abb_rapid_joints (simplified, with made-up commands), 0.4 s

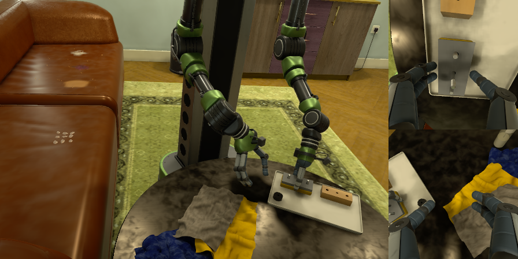R joints 7 -19 98 52 -70 44, 437 -160 634, 57 10 -82, 17 -99 0, 70, tips 0 -44 145, 12 43 146, -12 43 146. L joints -16 -6 73 36 -38 123, 414 86 518, 0 0 -100, 65 -76 0, 62, tips 0 40 145, 12 -39 147, -12 -38 147. Torso joints 540. Base. Camera 1006 -758 1284, -72 44 -53, 47 88 9
T_ROB_R: MoveAbsJ [7.3,-18.7,97.7,52.5,-69.5,44.4], v10, fine, tool0;
T_ROB_R: g_MoveTo 69.8;
T_ROB_R: Set_thumb [0.0,-44.2,145.2];
T_ROB_R: Set_index [11.5,42.7,146.4];
T_ROB_R: Set_middle [-11.5,42.7,146.4];
T_ROB_L: MoveAbsJ [-15.5,-5.8,72.7,36.0,-37.9,122.8], v10, fine, tool0;
T_ROB_L: g_MoveTo 61.9;
T_ROB_L: Set_thumb [0.0,40.4,145.2];
T_ROB_L: Set_index [11.5,-38.8,146.6];
T_ROB_L: Set_middle [-11.5,-38.3,146.8];
Set_torso [539.7];
Set_base [0.0,0.0,0.0];

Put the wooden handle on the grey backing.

T_ROB_R: g_MoveTo 70.4;
T_ROB_R: Set_thumb [0.0,-44.5,145.2];
T_ROB_R: Set_index [11.5,43.1,146.4];
T_ROB_R: Set_middle [-11.5,43.1,146.4];
T_ROB_L: MoveAbsJ [-14.8,-6.5,76.0,34.0,-40.1,124.3], v40, fine, tool0;
T_ROB_L: g_MoveTo 63.1;
T_ROB_L: Set_thumb [0.0,40.1,145.3];
T_ROB_L: Set_index [11.5,-39.5,146.6];
T_ROB_L: Set_middle [-11.5,-39.3,146.7];
Set_base [0.1,-0.1,0.0];
